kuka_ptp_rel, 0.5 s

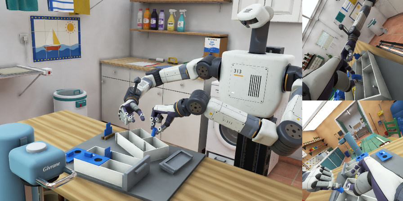R joints -16 73 3 112 136 -18 8, 517 -300 146, 25 92 -31, 97 -25 6, 19, tips 15 23 124, 15 71 126, 6 44 74, -10 41 66, -22 40 59. L joints 62 5 -62 86 77 -53 -38, 515 -207 127, 22 -38 -90, 16 92 -35, 4, tips 15 -34 124, 16 -61 125, 7 -45 63, -10 -42 56, -22 -42 51. Torso joints 674. Base. Camera 1386 418 541, -77 -58 -27, -61 79 4

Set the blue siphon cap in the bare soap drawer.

R: PTP_REL {A1 0.02, A2 0.08, A3 -0.02, A4 -0.02, A5 0.11, A6 0.02, A7 -0.08}
R: GRIP(18.9)
R: SET_little({little_x 0.9, little_y -0.2, little_z 0.2})
L: PTP_REL {A1 5.77, A2 -4.25, A3 -6.86, A4 -4.82, A5 -0.97, A6 -10.29, A7 -5.72}
L: GRIP(0.0)
